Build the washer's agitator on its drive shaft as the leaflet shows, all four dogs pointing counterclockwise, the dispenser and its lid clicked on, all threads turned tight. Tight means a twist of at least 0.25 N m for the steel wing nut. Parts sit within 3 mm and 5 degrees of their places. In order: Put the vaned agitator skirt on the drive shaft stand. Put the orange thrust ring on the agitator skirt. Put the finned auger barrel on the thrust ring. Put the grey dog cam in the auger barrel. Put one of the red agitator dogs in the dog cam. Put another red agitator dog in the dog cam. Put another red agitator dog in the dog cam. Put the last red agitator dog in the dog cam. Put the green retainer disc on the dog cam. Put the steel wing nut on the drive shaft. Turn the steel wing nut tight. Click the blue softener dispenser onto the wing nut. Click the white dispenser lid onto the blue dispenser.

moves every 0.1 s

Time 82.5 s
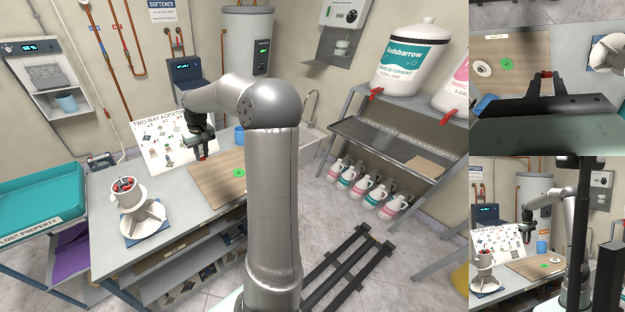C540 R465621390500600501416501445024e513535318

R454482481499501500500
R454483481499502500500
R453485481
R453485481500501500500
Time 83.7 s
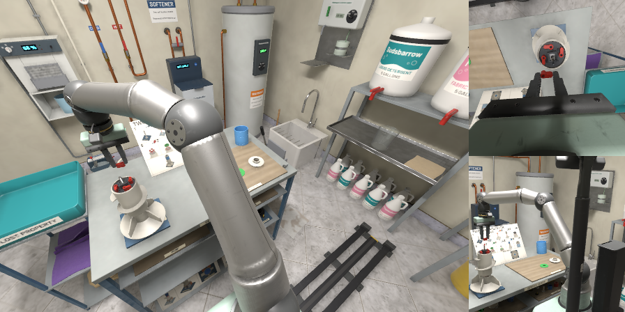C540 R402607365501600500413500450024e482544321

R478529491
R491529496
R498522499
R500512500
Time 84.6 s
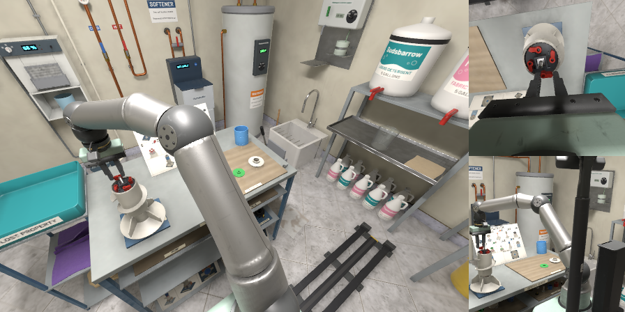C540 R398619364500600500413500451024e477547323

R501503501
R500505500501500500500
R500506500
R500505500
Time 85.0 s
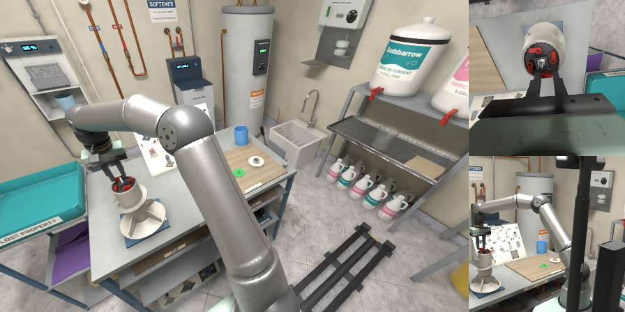C540 R398621364500600500413501451024e477547323

R500505500
R500505500
R500504500500500500510
R500502500500500500505
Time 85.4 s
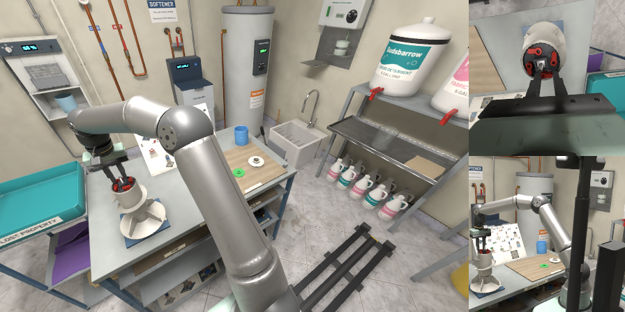C540 R398623364500600500413501451034e477548323

hold
hold
hold
hold
R500484500500501500500e503499501
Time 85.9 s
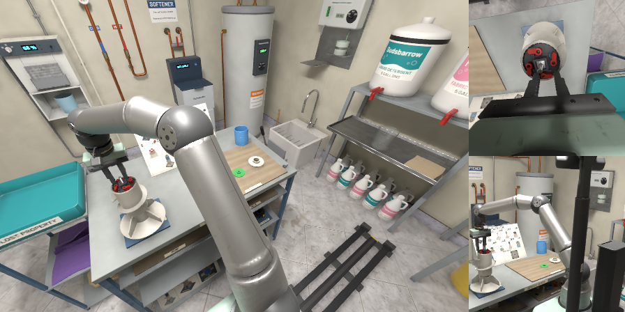C540 R398622364501600500413501451029e477548323

R503469501499503500500
R514468507498511499500
R525476514496520498500
R537489521494526499500
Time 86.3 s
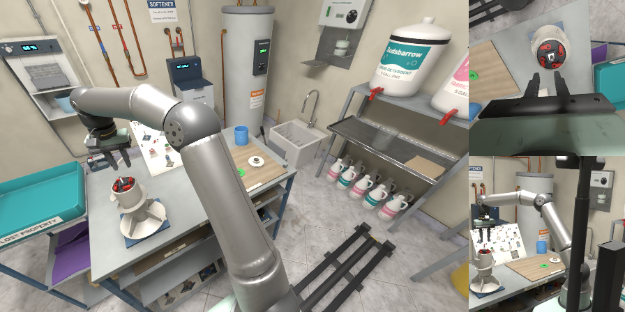C540 R404611367502600497406500466029e481545323

R544500525494528499509
R546508526494528499500
R545512526494528500500
R545515526494529500500
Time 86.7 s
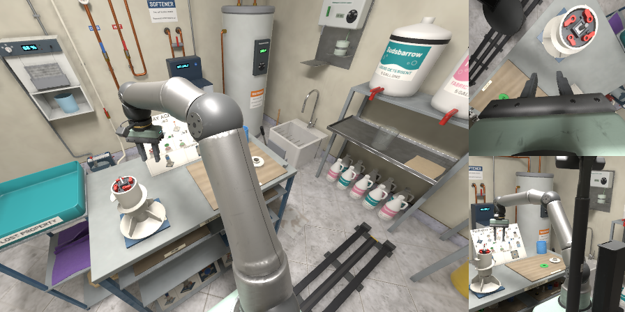C540 R424613378498599488400500510038e491542324

R544517525494529501500
R543518526495528502500
R543519526495528502500e523501510
R541520525495528503500e523503511
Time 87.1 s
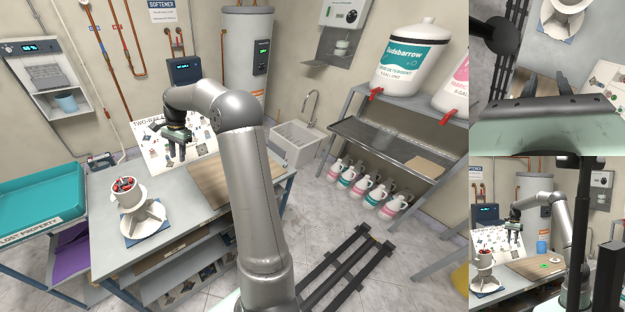C540 R446623391487597481418500557038e500543328

R541522526496528504500
R540523525496528504500
R540524525496529504500
R540524526497528505500
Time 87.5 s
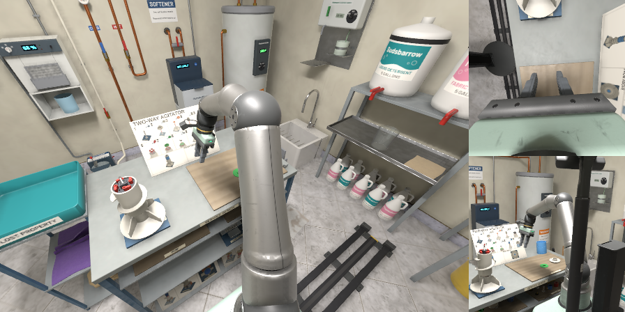C540 R462632401475595483446500584038e509544332

R539524526498528505500
R539526527498529505500
R539528527499528506500
R539529526500528506500
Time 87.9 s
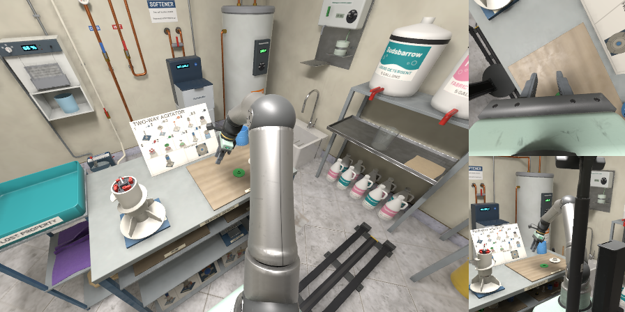C540 R482645414460592497492500600038e518548337

R538530526500529505500e523511510
R536532525501529505500
R535534525502528506500
R531536522503527505500
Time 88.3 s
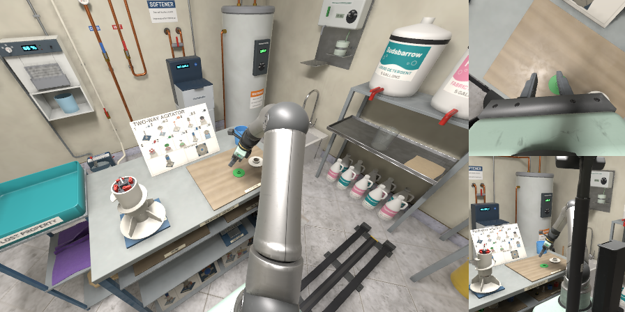C540 R498660425455588517536501593038e528554342

R526535519503525504500
R517529512502519503500
R508522506502513502500
R502512503501507501500
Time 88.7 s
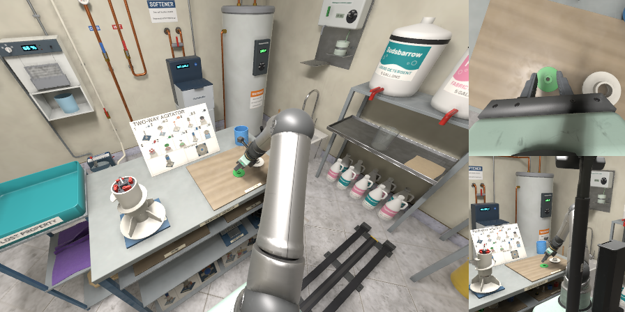C540 R505672430458585530559500581038e534560345

hold
hold
hold
R500510499501499500500
R501519499
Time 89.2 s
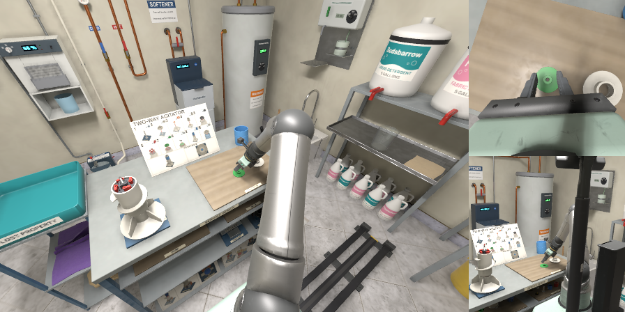C540 R505674430458585531559500581038e535561346

R501517500
R500510500
hold
R500501500
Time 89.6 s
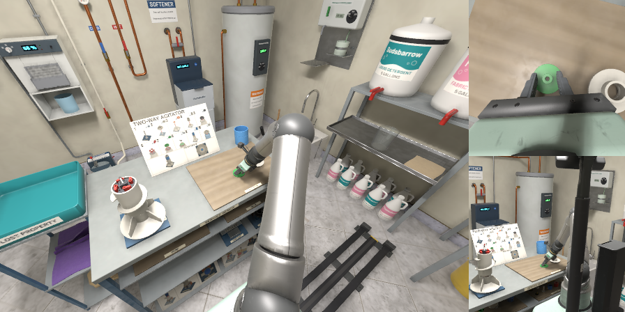C540 R505679430458585531559500581038e536565348

R500500500500500500462
hold
hold
hold
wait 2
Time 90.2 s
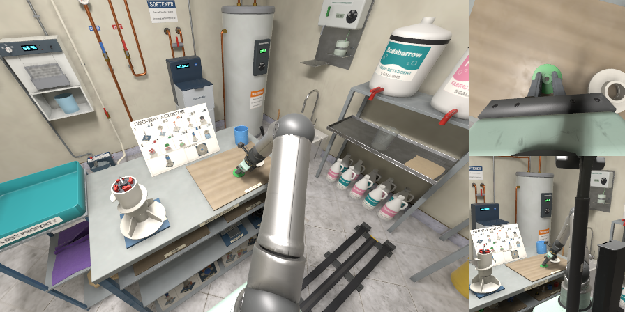C540 R505679430458585531559500581019e536565348

R497486498500499500500
R493470495500498500500
R485461489500497500500
R477460483500496500500
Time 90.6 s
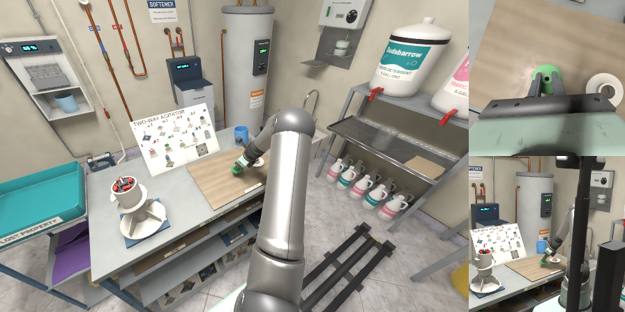C540 R502668427457585530557500582019e533557343

R472461480500496500500
R470463478500496500500
R468466477500496500500
R467467476500496500500e486478475
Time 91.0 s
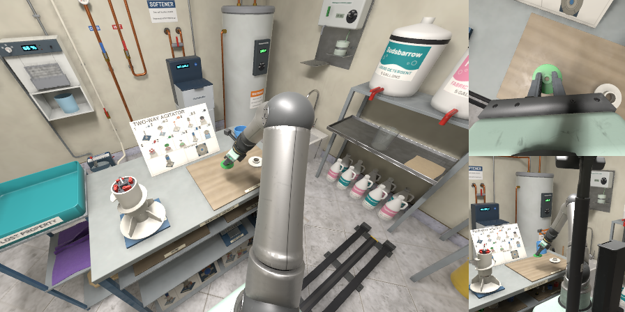C540 R488651417455585528552499586019e525544332

R466469475499496500500e487480475
R465470475499496500500
R464470475500496500500
R464471474500496500500
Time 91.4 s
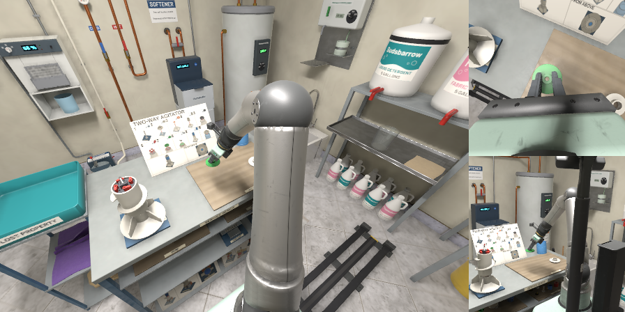C540 R474639408454585525547499588019e518535320

R464472473499496501500
R464473474499496501500
R464474474500496500500
R463475473500496500500
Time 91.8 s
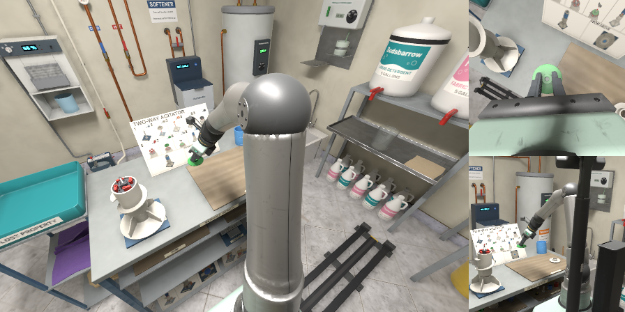C540 R456625395452585522541500591019e512530309

R462476472500496500500
R462476473500496500500
R461477473500496500500
R461478472500496500500
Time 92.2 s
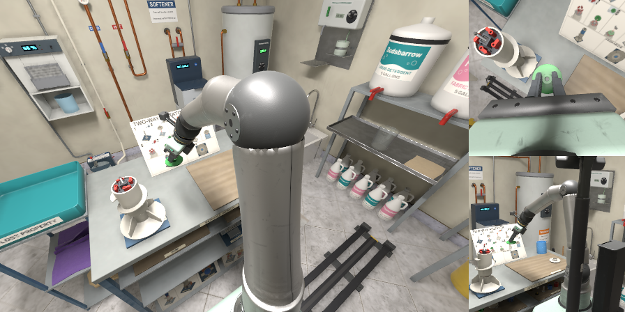C540 R439614382451585519536499593019e508527299

R461480471500496500500
R461482471500496500500
R460484471500496500500
R459487471499496500500
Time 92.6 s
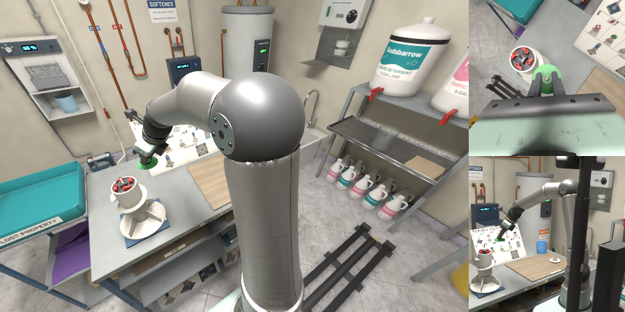C540 R421606369450585516530499595019e504526294

R461495472499496501500
R466503475500496501500
R478510483
R489514492500498500500
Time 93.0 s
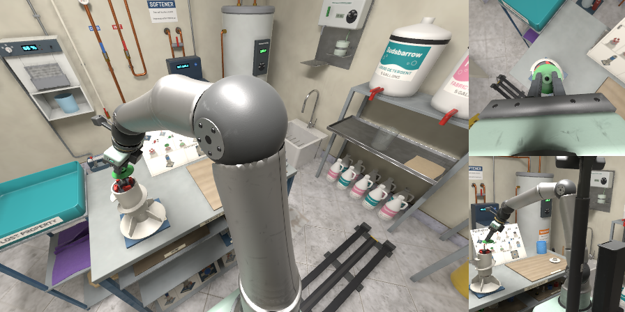C540 R406607359449585513525500597019e500526295

R496511498
hold
hold
hold
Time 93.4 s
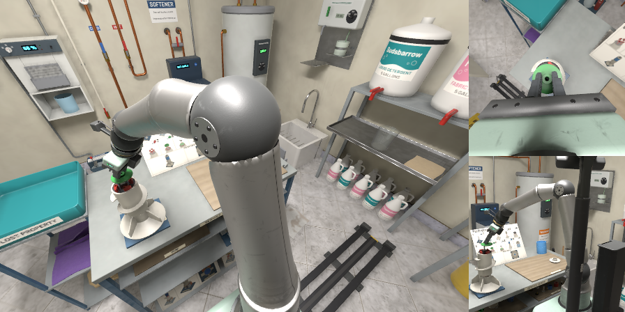C540 R405610358449585512524500597019e499527296

R500500500
R498500500
R497501501e501502504
R496502501e500502505
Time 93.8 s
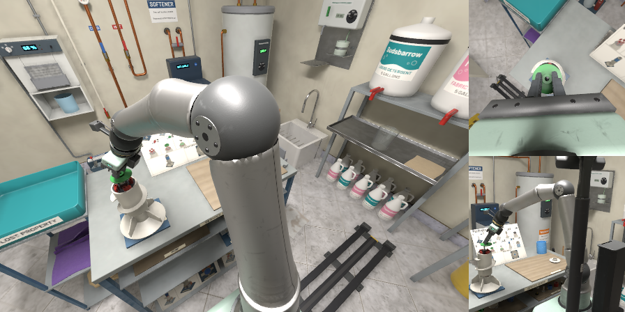C540 R405610359449585513524500597019e499527297

R496502501e498501503
R496502500e498501502
R496501501e498501502
R496501501501500500500e498501502
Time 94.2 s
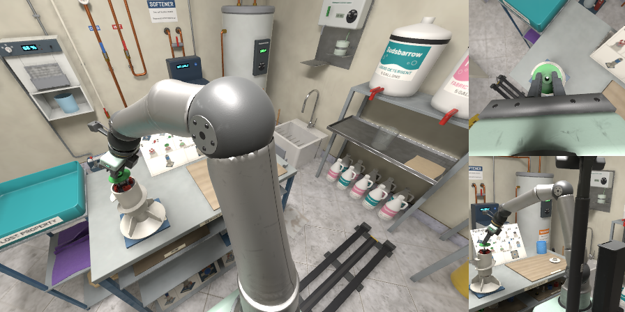C540 R402610359449585513524500597019e498528298

R496502501
R498503501
R500504500
R500505500
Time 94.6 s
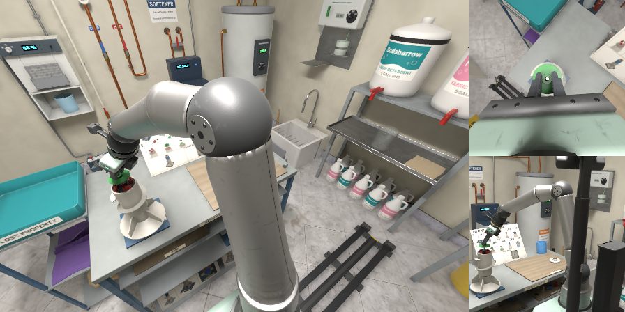C540 R402612359449585513524499597019e498528299

R500504500
R500505500
R500505500
R500505500
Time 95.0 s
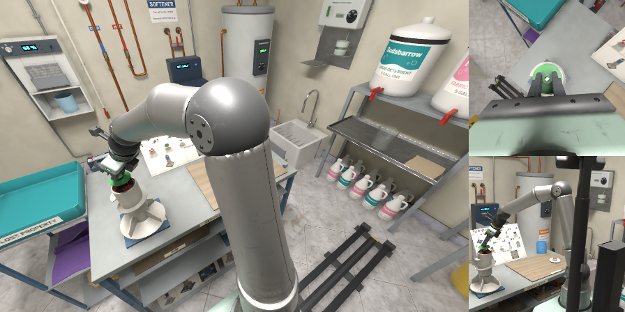C540 R402614359449585513524499597019e497529300

R500504500
R500504500
R500505500
R501505500
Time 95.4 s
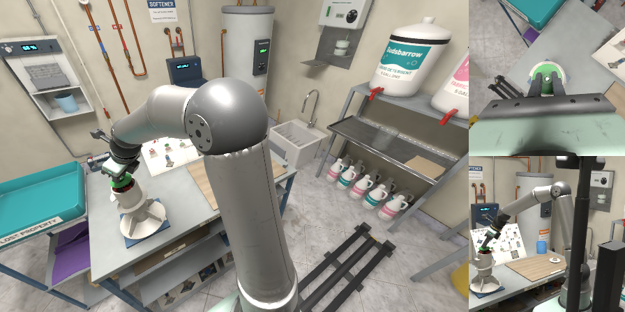C540 R402616359449585513524499597019e497529301

R501504500
R500504500
R499505500500500500515
R500503500
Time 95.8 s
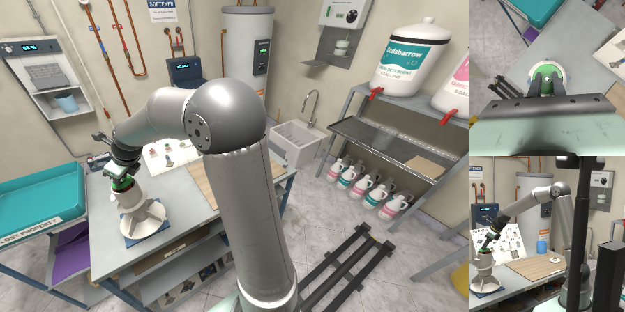C540 R402618359449585513524499597021e496529302

hold
hold
hold
hold
R500488500
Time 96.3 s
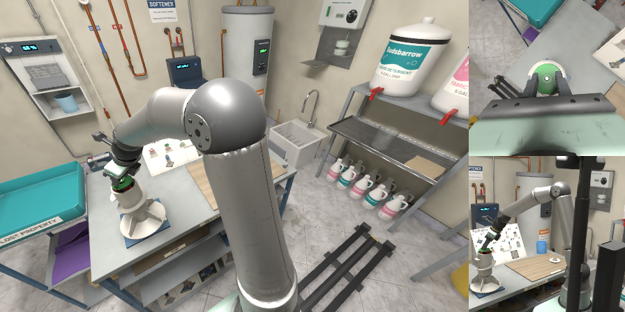C540 R402618359449585513524499597034e496529301

R500475500
R500471500
R500474500
R500484500
